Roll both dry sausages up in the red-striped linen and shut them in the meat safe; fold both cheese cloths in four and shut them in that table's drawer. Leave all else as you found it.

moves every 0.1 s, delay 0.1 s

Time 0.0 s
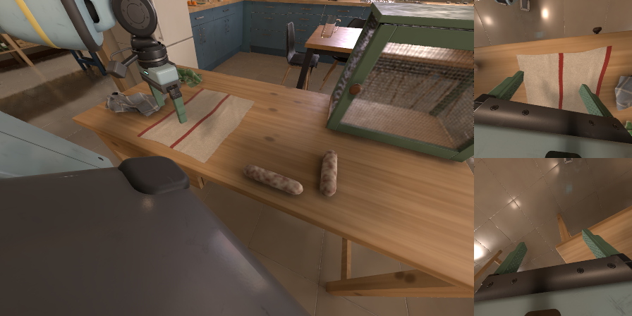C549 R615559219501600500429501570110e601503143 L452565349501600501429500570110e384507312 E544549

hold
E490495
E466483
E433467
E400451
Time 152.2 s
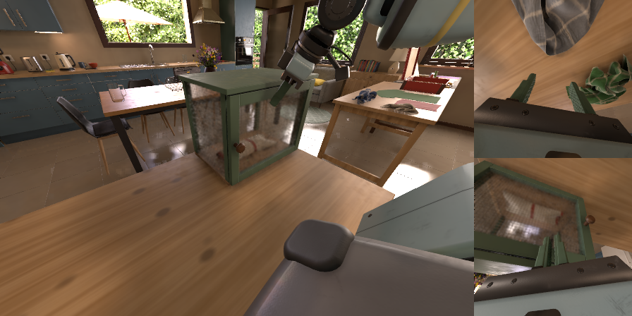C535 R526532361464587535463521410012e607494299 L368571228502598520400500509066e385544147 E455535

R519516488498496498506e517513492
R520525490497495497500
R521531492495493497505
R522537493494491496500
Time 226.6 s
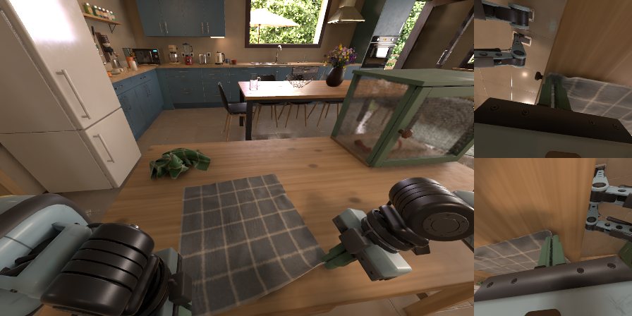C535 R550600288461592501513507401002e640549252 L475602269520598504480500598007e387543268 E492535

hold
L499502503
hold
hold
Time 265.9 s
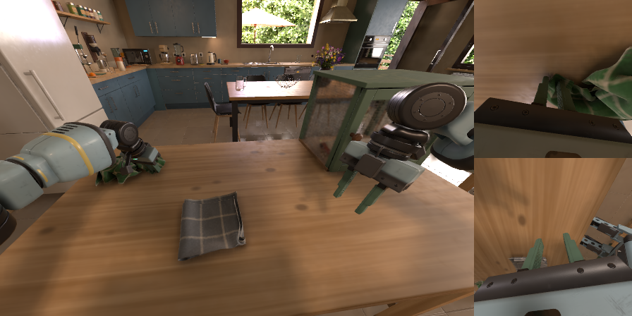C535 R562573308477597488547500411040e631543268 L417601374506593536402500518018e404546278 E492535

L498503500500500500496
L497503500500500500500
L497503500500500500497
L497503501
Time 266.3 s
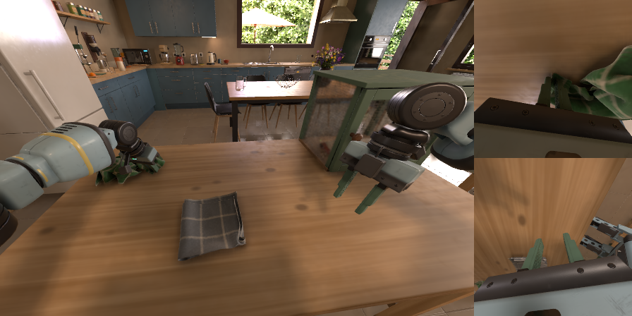C535 R562573308477597488547500411040e631543268 L416601374506593536402500518010e404547278 E492535

L498503501
L498503500499500500495
L497503500
hold
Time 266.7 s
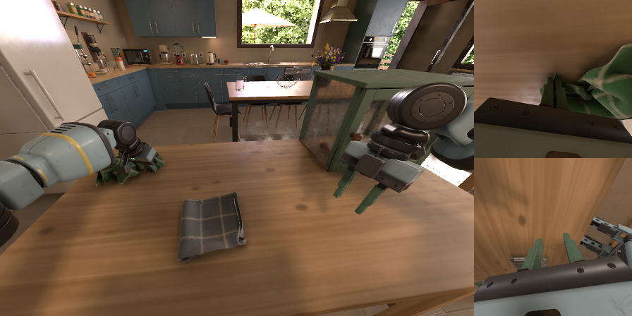C535 R562573308477597488546500411040e631543268 L415601374506593536402500518002e404547278 E492535

hold
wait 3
R498500500499501501500 L499499499500500500500
R496499500499501502500 L499494498500501500500
R492498500499502503500e499496501 L499486498501502500500
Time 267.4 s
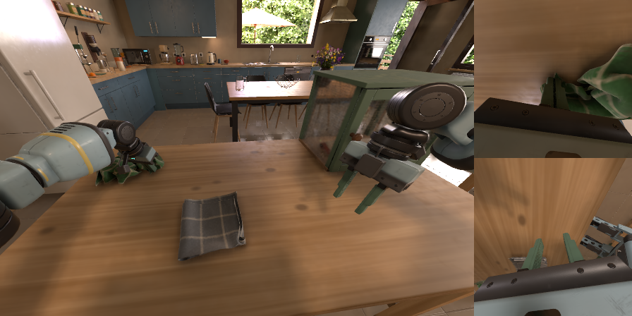C535 R562573308477597488546500411040e631543268 L415600374506593536402500518002e404547278 E492535

R490497500498503505500 L499478497
R487496501497503506500 L499473495502502499500
R485496501496503507500 L499470495502503499500
R483495501496504507500 L498466494502504500500
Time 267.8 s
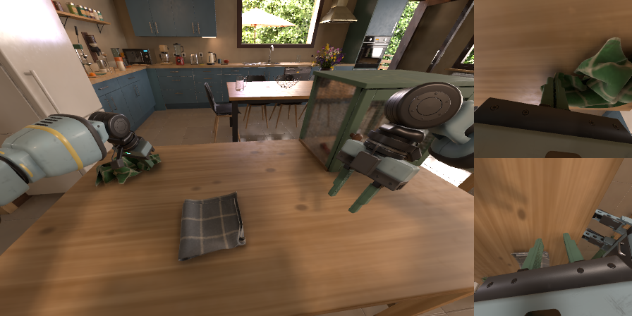C535 R558572308470594486543500410040e631543269 L414592373508592537402500521002e400543276 E492535

R482494502497504508503 L499464493503505502500e487481490
R481493503497504509500 L498463491505507504500e483480487
R480493503497503509500 L498461489506509505500e482480485
R478493504496503510500 L497459488507510507500
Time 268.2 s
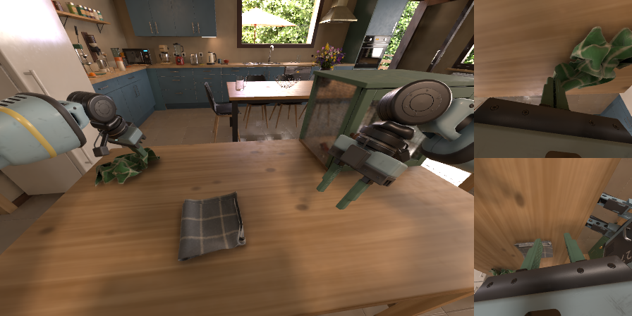C535 R550569309458589484537500407043e629544271 L414577370508591542404496528002e394535272 E492535

R477493505496503510503 L497458488508510509500
R477493505496503510500 L497459487508511509500
R477492505497503511500 L498456487508512509500
R477492505497504511500 L498456487508512509500e488482483
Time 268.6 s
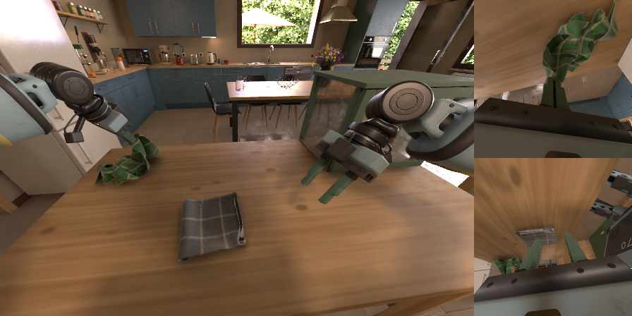C535 R540567311445582481534500406046e626545274 L412559364504586551411480541002e386528264 E492535

R477492505497504510500 L498457487508511510500e490481483
R477492505497503510500 L498457487508511510500
R477492505496503511504e494504506 L498457486508511509500
R476492505496503511500e494504506 L498456485507511509500
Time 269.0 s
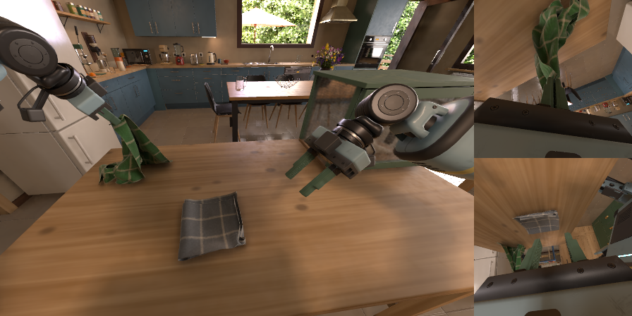C535 R530563313433571480529501404046e624548277 L411540358502579561423462552002e381520257 E492535

R475493505497503511500e494506506 L499456483506511511500
R474494504498503511500 L501457480505510512500
R473494504498504511500 L502457478505510513500e497491491
R472494503497504512500 L502457476504509513500e499495496
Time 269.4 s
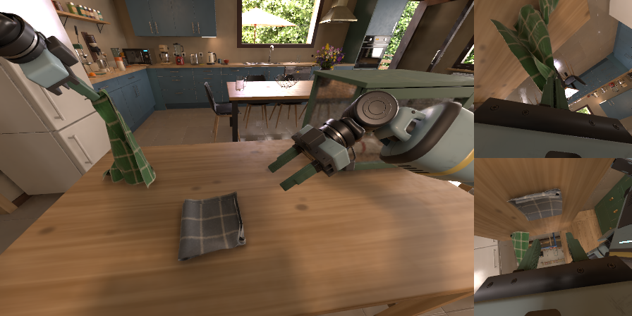C535 R519560315421558480524500403050e621550280 L411521350500573568439446558002e379514251 E492535

R471495503497503512503 L502457475503509513500e501494498
R471496504498503512500 L503456475503509514500e504491499
R471495504498503512503 L503456475503508515500e505489498
R472495503498503512500 L503457475503508514500
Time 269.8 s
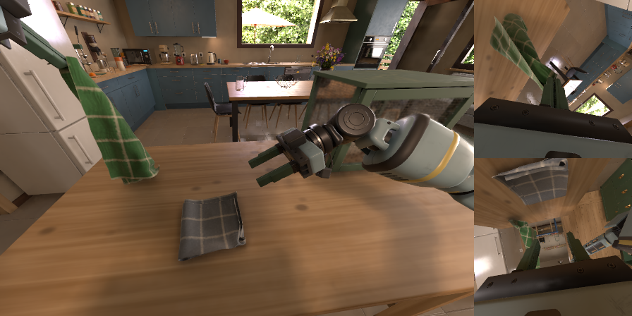C535 R507558317411543483519500402053e616554283 L412502339496569573460432562002e379511250 E492535

R473494504498504511500 L504457476503509513500
R476496503498503510500 L503462478502508512500
R479496503498502509500 L502468481502506511500e507489498
R485497503499502506500 L502478487502504508500e505494501
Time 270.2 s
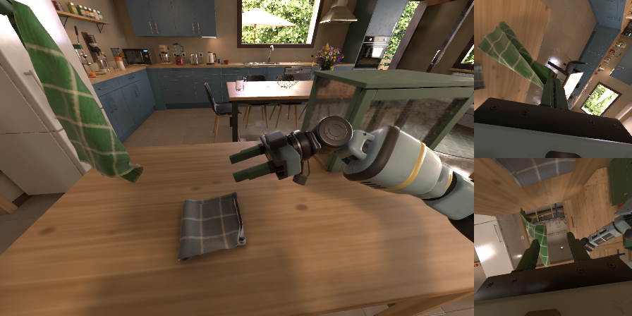C535 R495556318405527486515500401054e611560287 L413485329491564576483424562002e381504247 E492535

R491498502499502504500 L501486493501503505500
R496499500 L500493496
hold
R500500500
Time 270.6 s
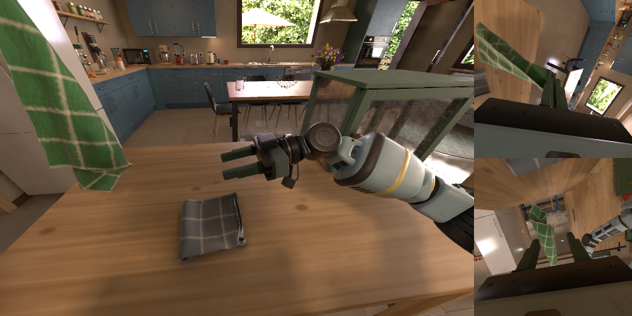C535 R491555319403521487513499401054e608563288 L414478325490562578492421561002e383502247 E492535

hold
hold
hold
hold
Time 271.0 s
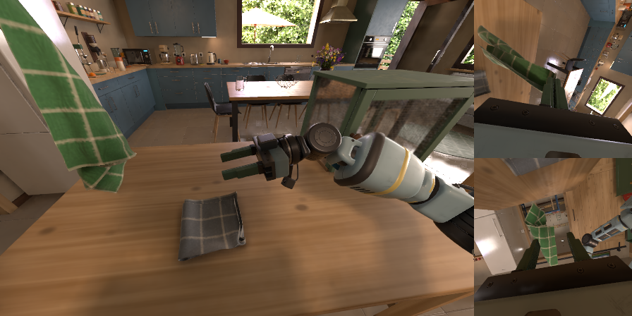C535 R491555319403521487513499401054e608563288 L414478325490562578492421561002e383502247 E492535

hold
hold
hold
hold
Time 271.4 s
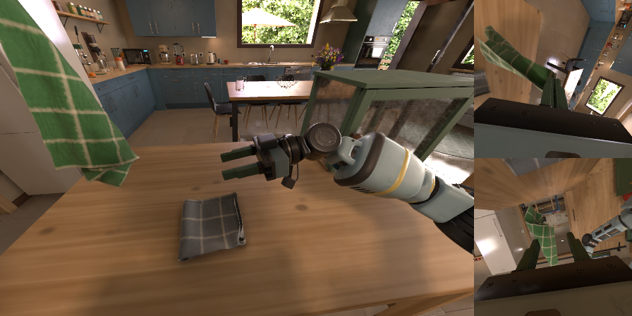C535 R491555319403521487513499401054e608563288 L414478325490562578492421561002e383502247 E492535

hold
hold
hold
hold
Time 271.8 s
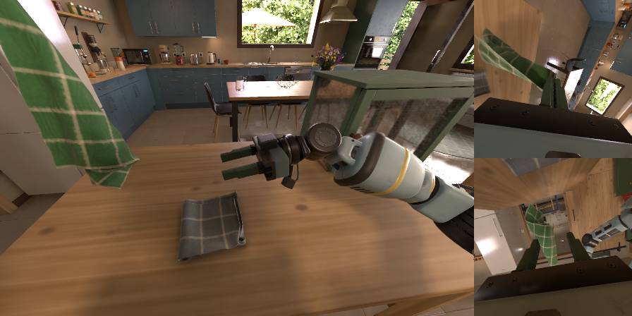C535 R491555319403521487513499401054e608563288 L414478325490562578492421561002e383502247 E492535

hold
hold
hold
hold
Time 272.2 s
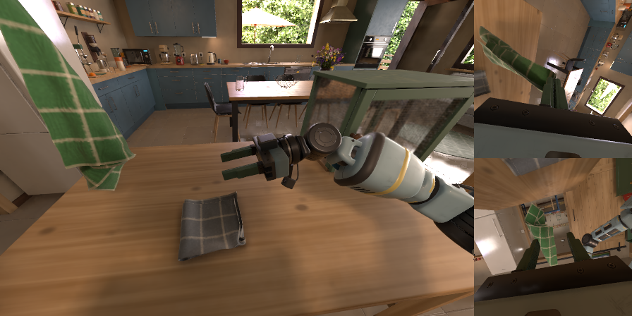C535 R491555319403521487513499401054e608563288 L414478325490562578492421561002e383502247 E492535

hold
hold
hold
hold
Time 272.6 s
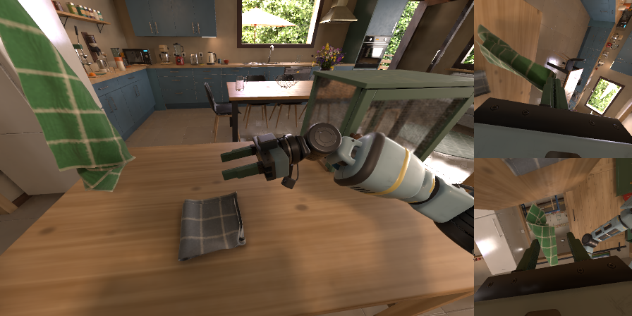C535 R491555319403521487513499401054e608563288 L414478325490562578492421561002e383502247 E492535

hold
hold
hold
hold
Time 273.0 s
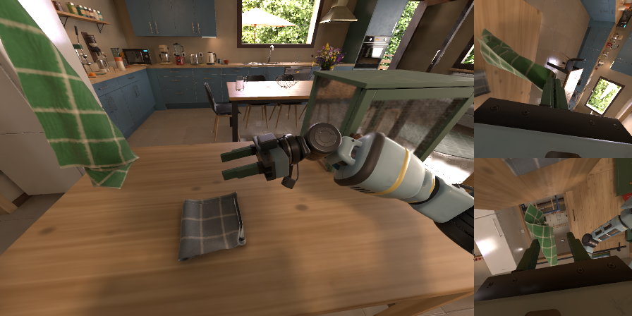C535 R491555319403521487513499401054e608563288 L414478325490562578492421561002e383502247 E492535

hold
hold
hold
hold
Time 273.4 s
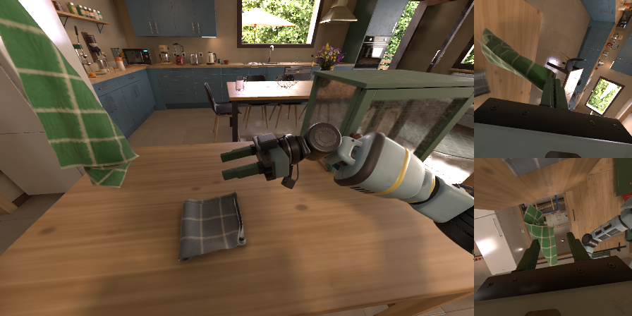C535 R491555319403521487513499401054e608563288 L414478325490562578492421561002e383502247 E492535

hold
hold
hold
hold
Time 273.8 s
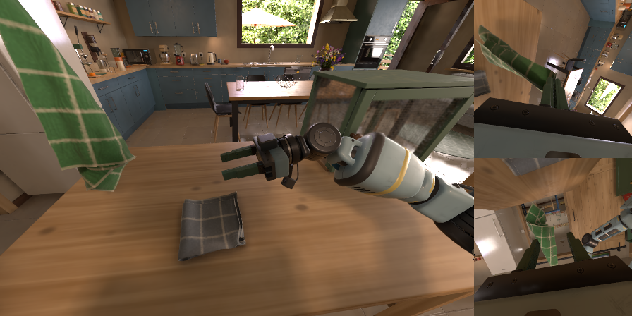C535 R491555319403521487513499401054e608563288 L414478325490562578492421561002e383502247 E492535

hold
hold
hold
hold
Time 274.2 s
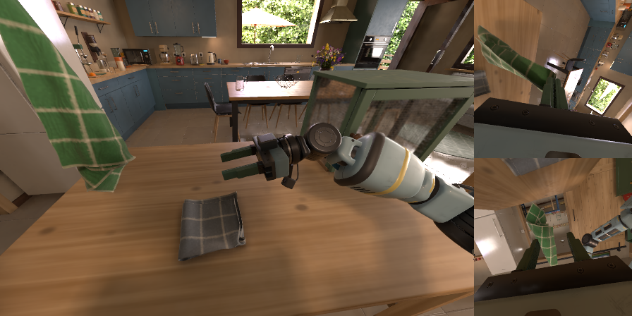C535 R491555319403521487513499401054e608563288 L414478325490562578492421561002e383502247 E492535

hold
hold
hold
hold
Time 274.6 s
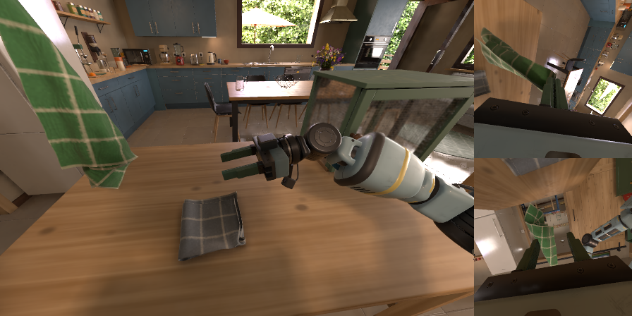C535 R491555319403521487513499401054e608563288 L414478325490562578492421561002e383502247 E492535

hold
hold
L500500500500499499500
L500500500500497497500
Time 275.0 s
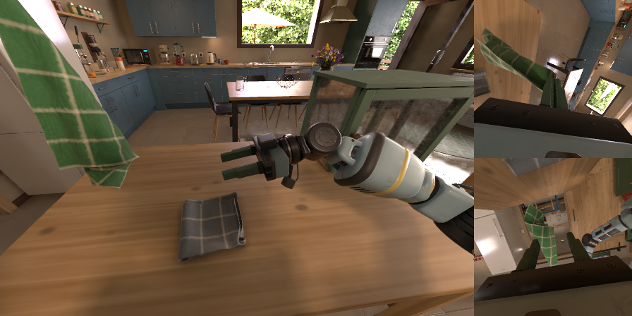C535 R491555319403521487513499401054e608563288 L414478325490562578492421561002e383502247 E492535

L500500500500495494500
L500500500500492491500
L500500500500490489500
L500500500500489488500
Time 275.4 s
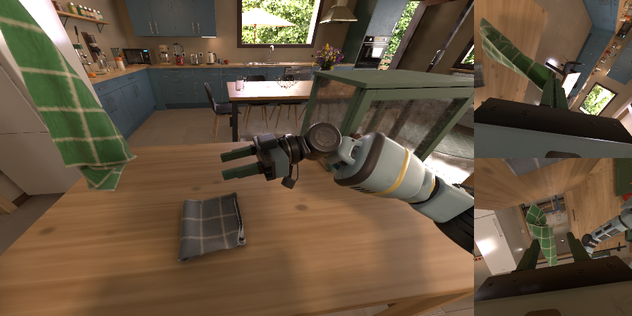C535 R491555319403521487513499401054e608563288 L414478325489563577478423560002e384502248 E492535

L500500499499488487500
L500500499499488486500
L500500499500488486500
L500501500500488487500
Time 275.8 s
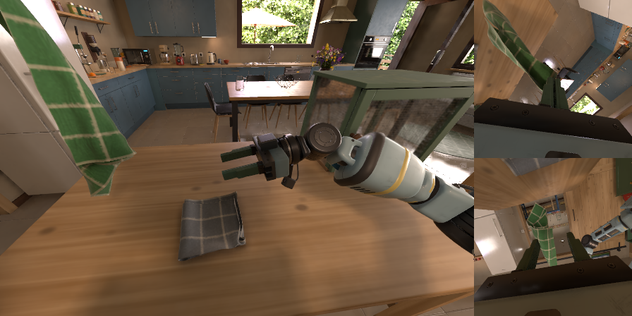C535 R491555319403521487513499401054e608563288 L413478324489566574453431555002e385501249 E492535

L501501500500488487500
L501501500500488487500
L500500499500488486500e502497500
L500500499500488486500
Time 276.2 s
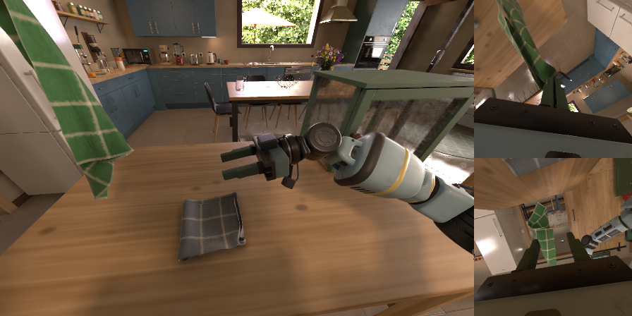C535 R491555319403521487513499401054e608563288 L414478324489569572431443544002e386501250 E492535

L500500499500488487500
L500501500500487487500
L500500500500487487500
L500500500500487488500
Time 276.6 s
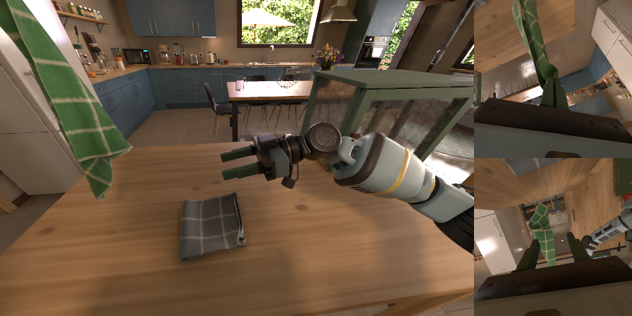C535 R491555319403521487513499401054e608563288 L414478324490571570414459530002e387501250 E492535

L500500500501487488500
L500500500501487488500
L500500500501487487500
L500501500501487487500
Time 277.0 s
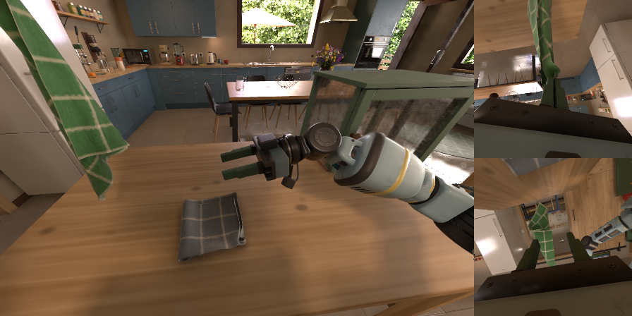C535 R491555319403521487513499401054e608563288 L414478324490572569404476512002e388500251 E492535

L500501500501487488500
L500500499501487488500e501497499
L500499499501487488500
L500499499501487488500
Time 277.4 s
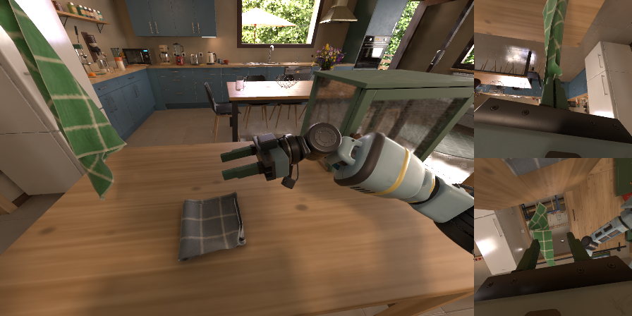C535 R491555319403521487513499401054e608563288 L414479324491573568400494492002e389500252 E492535

L500501500501487488500
L500501501501486488500
L500500500501486488500
L501500500501487488500
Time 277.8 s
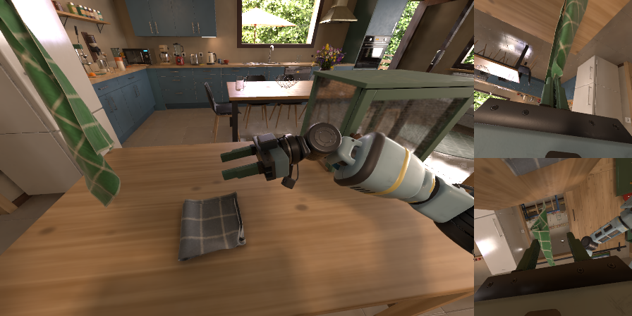C535 R491555319403521487513499401054e608563288 L414479324491574567405512473002e390500252 E492535

L500500500502487488500
L500500500502486488500
L500500500502486488500
L500500500502487488500
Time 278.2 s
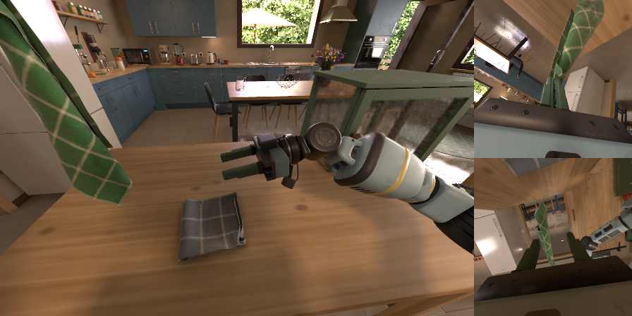C535 R491555319403521487513499401054e608563288 L414479324491574566416530455002e390501253 E492535

L500500500502487488500
L500500500502486488500e500498498
L500500500502487489500
L500499499502487488500
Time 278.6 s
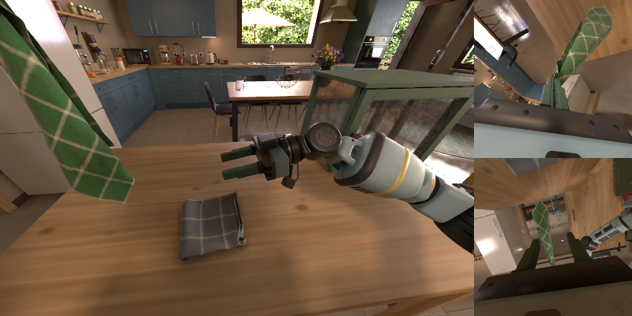C535 R491555319403521487513499401054e608563288 L414479324491574566433545441002e390501253 E492535

L500499500502487488500
L500500500501487489500
L500500500501488490500
L500500500501490491500
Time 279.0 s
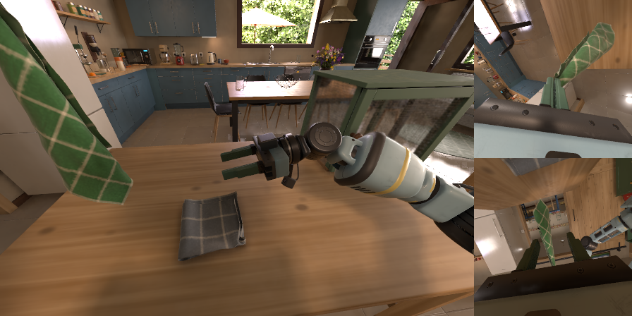C535 R491555319403521487513499401054e608563288 L414478324491574566455556431002e390501253 E492535

L500500500501493494500
L500500500501495496500
hold
L500500500500499499500
